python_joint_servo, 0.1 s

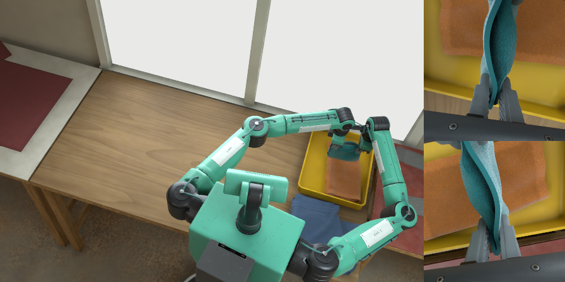R joints 78 33 -66 71 -104 95 114, 747 -247 168, 10 11 -99, 98 17 11, 12. L joints 92 -12 -93 42 90 -83 -26, 723 -151 166, 12 -5 -99, -98 -17 -11, 12. Torso joints 603. Base. Camera -589 -156 1780, 54 25 -81, 45 -89 3
right.servo_j([1.363, 0.577, -1.146, 1.236, -1.812, 1.656, 1.986])
right.gripper.move(0.012)
left.servo_j([1.613, -0.207, -1.619, 0.735, 1.566, -1.449, -0.462])
left.gripper.move(0.012)
torso.move(0.603)
base.move(0.000, 0.000, 0.000)

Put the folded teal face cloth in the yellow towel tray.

right.servo_j([1.355, 0.580, -1.147, 1.183, -1.834, 1.596, 1.886])
right.gripper.move(0.006)
left.servo_j([1.596, -0.287, -1.633, 0.601, 1.529, -1.410, -0.473])
left.gripper.move(0.007)
